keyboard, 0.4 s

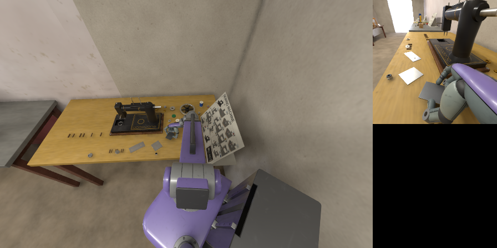R -119 843 520, -28 82 -50, -89 -1 46, 17, tips 17 21 106, 18 74 105, 7 33 70, -8 29 64, -17 31 56. Base. Head -55 53. Camera 1669, 0 80 60, 100 0 0

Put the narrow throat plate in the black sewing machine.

> a39 r36 w2 k10 e9 l10 x15
